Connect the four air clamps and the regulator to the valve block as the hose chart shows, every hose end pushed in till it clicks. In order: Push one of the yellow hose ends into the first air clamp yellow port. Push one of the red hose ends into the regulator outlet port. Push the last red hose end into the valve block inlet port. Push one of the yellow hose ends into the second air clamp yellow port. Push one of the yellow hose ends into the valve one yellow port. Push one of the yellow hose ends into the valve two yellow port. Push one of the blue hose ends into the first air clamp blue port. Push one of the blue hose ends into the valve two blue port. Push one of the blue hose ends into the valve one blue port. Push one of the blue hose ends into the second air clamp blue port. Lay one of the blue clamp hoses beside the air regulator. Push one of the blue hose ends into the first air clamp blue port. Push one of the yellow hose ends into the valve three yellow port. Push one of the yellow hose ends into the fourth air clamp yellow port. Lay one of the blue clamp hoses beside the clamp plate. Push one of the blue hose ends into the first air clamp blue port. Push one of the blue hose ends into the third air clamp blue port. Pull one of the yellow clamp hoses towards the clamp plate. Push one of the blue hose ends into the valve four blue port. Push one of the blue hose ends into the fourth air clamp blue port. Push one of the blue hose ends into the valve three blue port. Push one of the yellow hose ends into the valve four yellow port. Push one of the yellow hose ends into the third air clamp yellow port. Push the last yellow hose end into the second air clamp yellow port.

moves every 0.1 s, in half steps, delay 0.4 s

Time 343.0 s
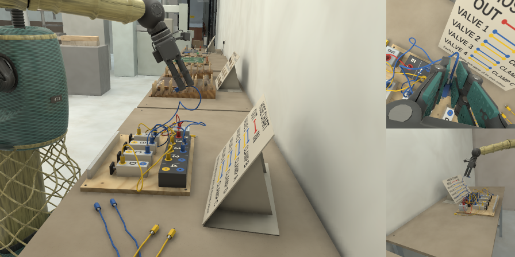C519 R498545498546588510520500402013e366483434

R530608462503484495500e519578481
R522602479502490497500e516562489
R513594489502494497500e516554493
R497574489501496498500e502540489
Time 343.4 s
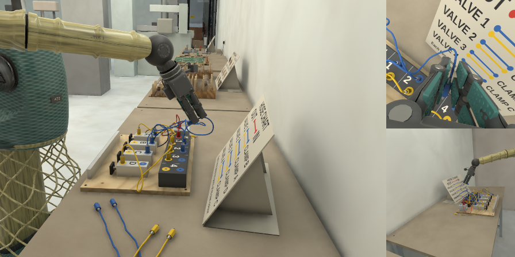C519 R508568483549584521539500408013e369504425

R479554485e486526484
R468522483e475512483
R467500485
R471484487
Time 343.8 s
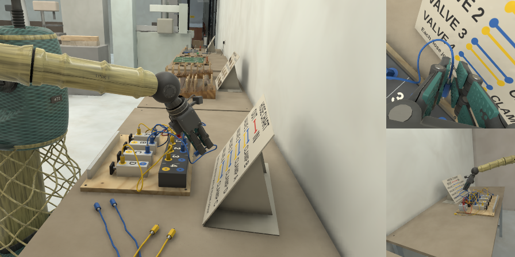C519 R513589477549583527547500412013e373518422

R469482486498500503500
R472482488
R483486494
R489482498
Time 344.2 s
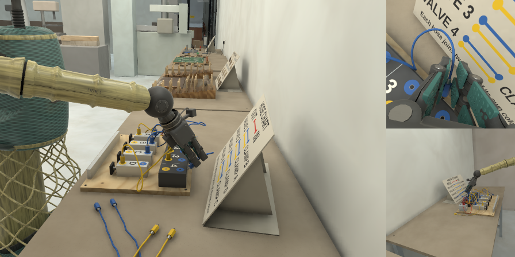C519 R507595473551582528548500412014e367521418

R493472500500496504500
R491466499500474504500
R494466499501452503500e504536493
R493482496502440501500e513552494
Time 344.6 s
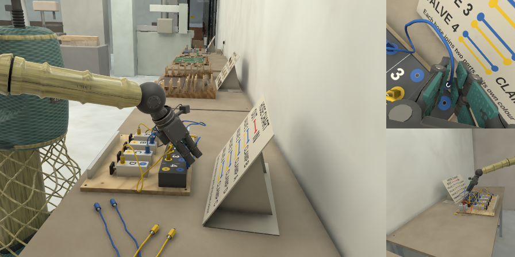C519 R504592470551582527548499412012e363520416

R492492498502436501500e525550501
R488498500500434500500
R484500500500434500500
R482506496500438500500
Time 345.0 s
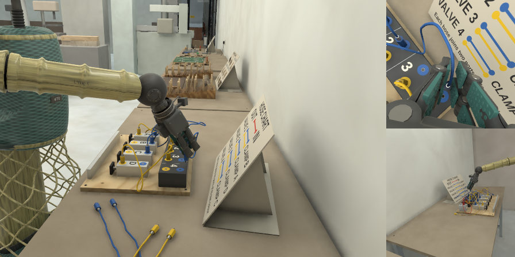C519 R502586470543583535563500422012e363522416

R482508496502442501500e539528517
R487506499502456501500
R491506499499472502500
R495502501499486502500
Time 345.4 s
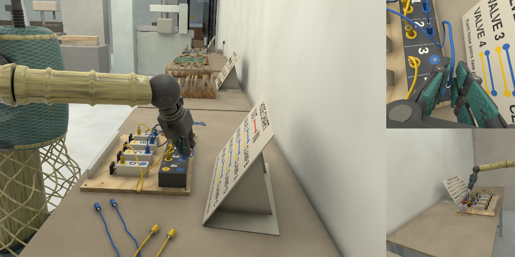C519 R499585469519583552594500466012e370531417

R499500502500494500500
hold
hold
R498506496
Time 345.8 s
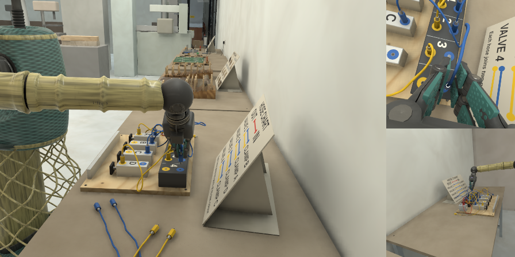C519 R496587468504583556600500492012e374534419

R497514493
R497516493
R499516497
R500514500
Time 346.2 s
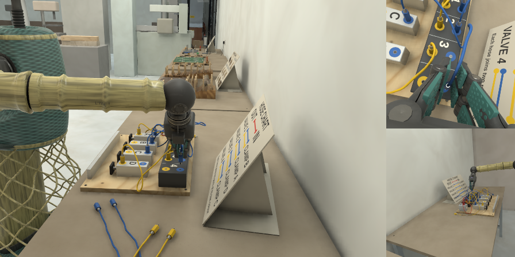C519 R496587468503583556600500495012e375534420

R499512502
R499514502497500501500
R499520502495500501500
R499524502493500500500
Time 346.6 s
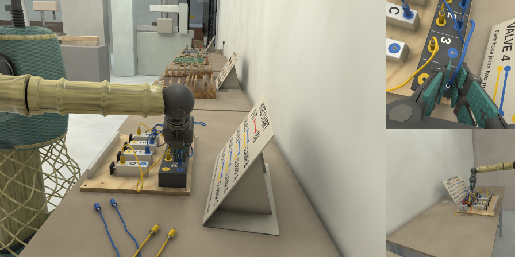C519 R496590466503583556600500495012e375535419

R499526502
R499524497506502501500
R498516492515502502500
R499510495
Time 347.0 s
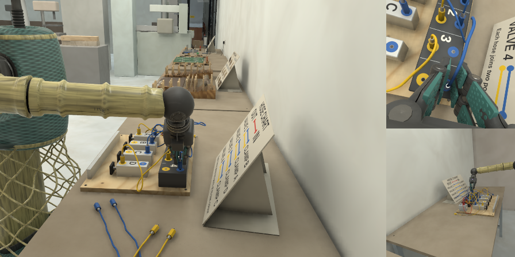C519 R496592467503583555600500495012e375536419

R498504499499500502500
R499500502495500501500
R499496502495500501500e502498501
R498494499
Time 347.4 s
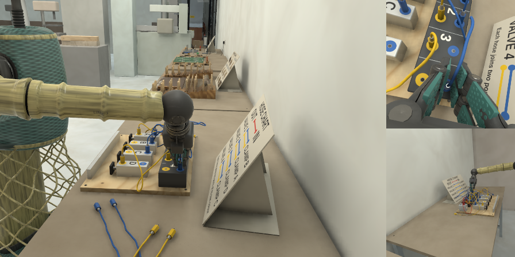C519 R496593467504581558600499494012e374537419

hold
hold
R498494499497500501513
hold
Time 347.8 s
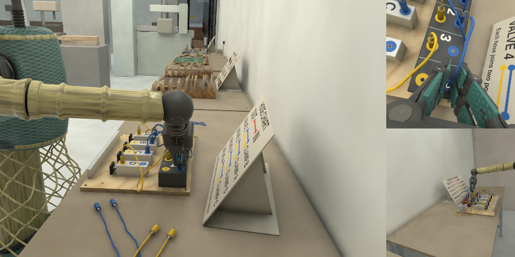C519 R496593467504582557600500494012e374537419

hold
hold
R502498497500500500505
R502492485
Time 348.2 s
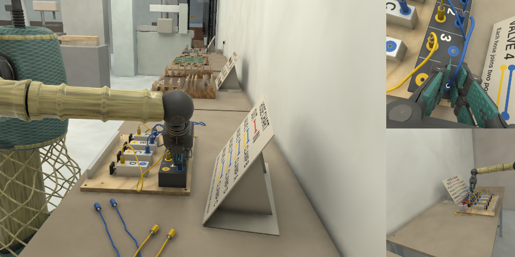C519 R496593467504582556600500494018e374537419

R503480464
R506470440
R502462424497504501500
R493456419495514501500e478484489
